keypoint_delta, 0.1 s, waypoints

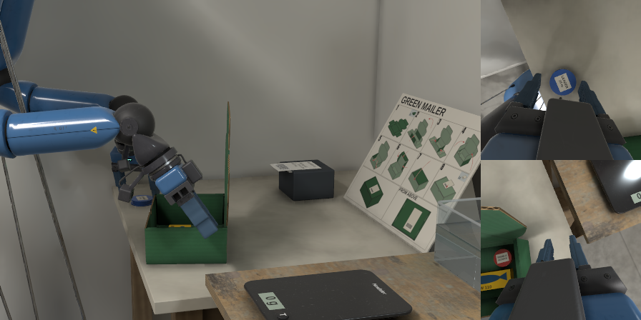R -57 420 1247, 58 81 -8, 3 -12 -99, 34. L -248 496 1749, 8 94 33, 97 0 -25, 76. Base. Camera 1379, 0 23 97, 100 0 0

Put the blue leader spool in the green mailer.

R501500499499500502499500502 L501510504505499498497499502 B500500500
